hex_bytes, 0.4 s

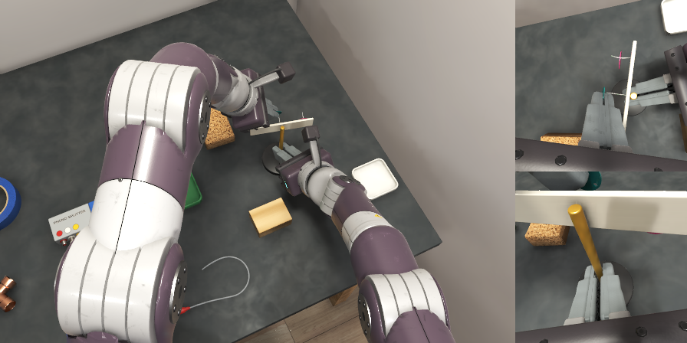R 49 897 472, -41 58 70, 86 0 51, 7. L 21 802 506, 40 86 30, 15 26 -95, 0. Camera 1739, 0 90 43, 100 0 0

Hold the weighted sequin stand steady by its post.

800800800800800800FFF7FD8097FE800800800FFC
